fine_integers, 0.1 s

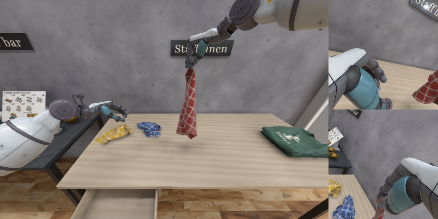R 786 -129 1410, 26 23 -94, 72 60 35, 0, tips 21 50 153, 30 64 155, 4 61 153. L 724 227 1148, 2 -82 -57, -100 -3 1, 41, tips 21 -27 153, 30 -89 154, 6 -88 154. Base. Head 0 29. Camera 204 0 1475, 88 0 -48, 0 -100 0
78638,-12879,140963,12461,26858,4842,0,2137,5020,15348,2998,6446,15522,436,6099,15324,72398,22695,114816,16744,-16147,8651,4065,2125,-2741,15307,2969,-8852,15447,566,-8840,15447,0,0,0,-13,5000

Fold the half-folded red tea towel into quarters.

78633,-12881,140977,12474,26853,4834,0,2640,9000,13331,2828,3679,14141,732,4956,14673,72395,22697,114819,16744,-16148,8652,4069,2138,-2749,15308,2972,-8854,15444,564,-8837,15451,-10,5,1,-11,5003
